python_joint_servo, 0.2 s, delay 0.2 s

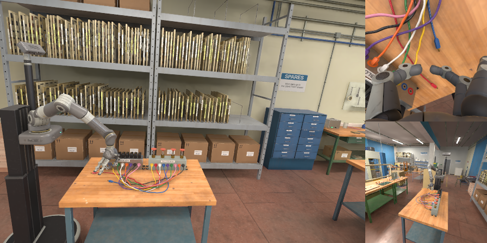R joints 44 61 44 101 136 -49 -3, 602 -89 106, 2 6 -100, -71 -70 -6, 16, tips 0 -21 158, 30 124 157, 0 19 160, -30 123 158. Torso joints 979. Base. Camera 862 -1673 925, 18 95 -24, 98 -17 8
arm.servo_j([0.774, 1.058, 0.764, 1.770, 2.382, -0.847, -0.057])
arm.gripper.move(0.016)
arm.move_thumb(0.000, -0.021, 0.158)
arm.move_index(0.030, 0.124, 0.157)
arm.move_middle(0.000, 0.019, 0.160)
arm.move_ring(-0.030, 0.123, 0.158)
torso.move(0.979)
base.move(0.000, 0.000, 0.000)

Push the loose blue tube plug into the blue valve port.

arm.servo_j([0.800, 1.113, 0.808, 1.671, 2.407, -1.035, -0.318])
arm.gripper.move(0.017)
arm.move_index(0.030, 0.125, 0.157)
arm.move_ring(-0.030, 0.125, 0.157)
